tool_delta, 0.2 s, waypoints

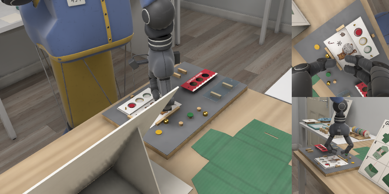R 15 522 693, 1 100 -1, -17 1 99, 19, tips 0 -22 159, 15 20 160, -15 20 160. Base. Camera 579, -4 59 81, 100 7 0

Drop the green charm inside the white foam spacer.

R437460507496501489501t500500500i500500500m500500500 B500501500
